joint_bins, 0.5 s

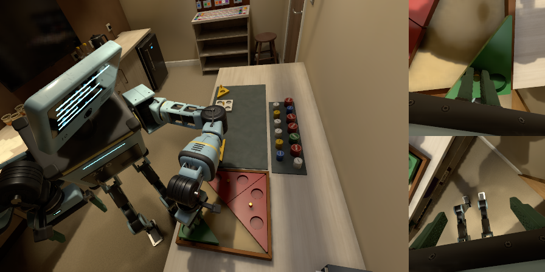R joints 154 35 -88 109 122 -100 78, 413 -128 274, 0 0 -100, 0 -100 0, 110. L joints 124 30 -86 92 92 -95 81, 546 136 85, -1 1 -100, 31 -95 -1, 13. Torso joints 329. Base. Camera 850 71 767, -62 35 -70, 62 76 -17

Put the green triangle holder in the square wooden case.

128 128 128 128 128 128 128 255 128 128 128 128 128 128 128 0 128 128 128 128
